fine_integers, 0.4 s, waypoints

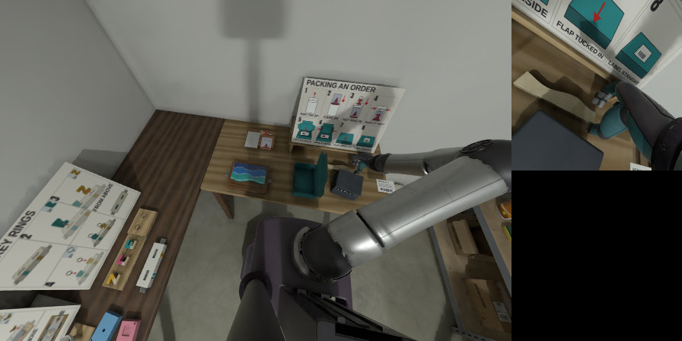R 531 -277 847, -6 1 -100, 99 -12 -6, 39, tips 15 20 124, 24 74 125, 7 74 125, -10 40 66, -22 39 59. Base. Camera 6 163 1632, 47 8 -88, 18 -98 0
53073,-27714,84731,-23183,-20504,674,3883,1510,1989,12429,2369,7369,12502,665,7374,12480,-962,4014,6555,-2163,3938,5907,0,0,0

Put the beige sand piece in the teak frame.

53137,-27883,81725,-23177,-20504,665,3881,1518,1988,12430,2369,7411,12527,629,7416,12502,-966,4013,6567,-2144,3938,5844,1,-1,0
